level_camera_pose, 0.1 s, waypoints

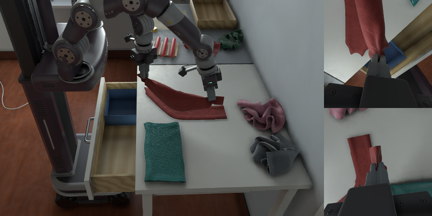R 205 732 871, 25 97 2, 5 1 -100, 3. L -58 733 1005, 0 100 1, -81 0 -59, 4. Base. Camera 1015, 1 67 74, 100 -2 0
R551683468525597502505501400003 L486683501500600501419500441004 B500500500

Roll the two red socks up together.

R550683465526597502505500400001 L484683498499600500418499442000
